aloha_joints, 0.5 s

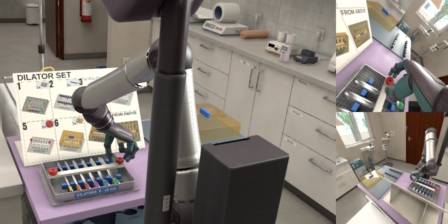R joints -14 17 5 105 -37 76 127, 450 12 62, 0 0 -100, -5 -100 0, 34, tips 15 22 124, 24 71 126, 6 71 125, -10 41 62, -22 40 55. Torso joints 609. Base. Camera -612 480 679, 80 -47 -36, -48 -87 8
[-0.237, 0.304, 0.096, 1.838, -0.642, 1.333, 2.217, 0.35, 0.015, 0.022, 0.124, 0.024, 0.071, 0.126, 0.006, 0.071, 0.125, -0.010, 0.041, 0.062, -0.022, 0.040, 0.055, 0.609, 0.000, 0.000, 0.000]

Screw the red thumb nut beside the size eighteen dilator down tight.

[-0.098, 0.006, 0.082, 2.178, -0.781, 0.574, 1.278, 0.35, 0.015, 0.022, 0.124, 0.024, 0.071, 0.126, 0.007, 0.071, 0.125, -0.010, 0.041, 0.065, -0.021, 0.040, 0.059, 0.609, 0.000, 0.000, 0.000]
